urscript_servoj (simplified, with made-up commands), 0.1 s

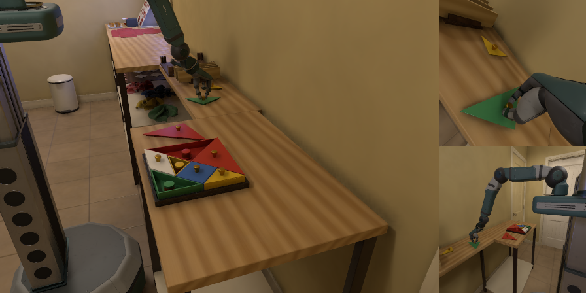R joints -10 79 80 -13 -3, 655 123 29, -4 -4 -100, 97 22 -4, 5, tips 16 33 124, 16 60 125, 6 45 63. Torso joints 908. Base. Camera 255 -1203 532, 30 82 -48, 94 -34 -1
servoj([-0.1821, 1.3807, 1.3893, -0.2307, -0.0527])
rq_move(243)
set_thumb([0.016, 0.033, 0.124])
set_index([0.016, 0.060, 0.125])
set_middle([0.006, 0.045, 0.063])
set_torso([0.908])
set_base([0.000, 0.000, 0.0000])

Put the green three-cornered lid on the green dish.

servoj([-0.2007, 1.3819, 1.3999, -0.2696, -0.3286])
rq_move(255)
set_thumb([0.016, 0.042, 0.121])
set_index([0.017, 0.052, 0.123])
set_base([0.000, 0.000, -0.0006])
